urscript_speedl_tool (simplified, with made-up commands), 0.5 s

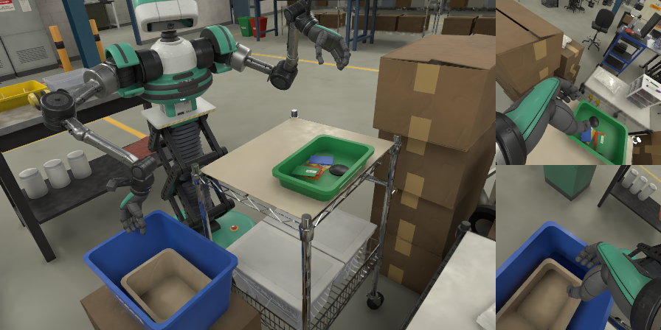R -417 691 820, 11 92 -37, -80 31 52, 56, tips 15 11 124, 21 82 125, 4 82 125, -13 82 121, -27 85 109. L 238 275 1057, -7 65 -76, -98 -17 -5, 56, tips 15 -11 124, 21 -82 125, 4 -82 125, -13 -83 122, -27 -84 109. Camera 1493, -4 51 86, 100 9 0

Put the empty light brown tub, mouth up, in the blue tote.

halt
